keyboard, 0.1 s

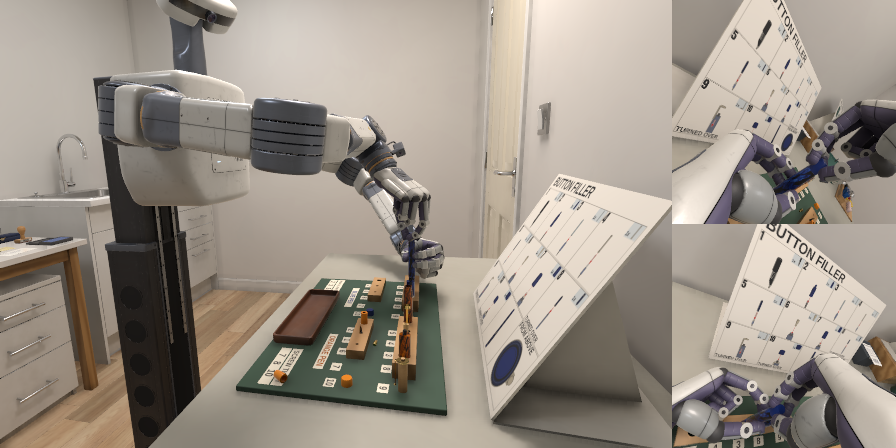R 147 169 764, 0 100 1, 72 0 -69, 1, tips 14 38 124, 25 55 125, 7 51 124, -10 43 56, -22 42 51. L 150 223 768, -59 0 -81, -81 -1 59, 8, tips 16 -37 123, 25 -59 125, 6 -60 125, -10 -43 56, -22 -42 51. Base. Camera 1121, -1 18 98, 100 3 0

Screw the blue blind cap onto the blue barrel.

R> x1 thumb -4 -9 4 index 2 7 3 middle 1 5 3 L> x8 thumb 0 3 0 index 0 -1 0 middle 0 -1 0
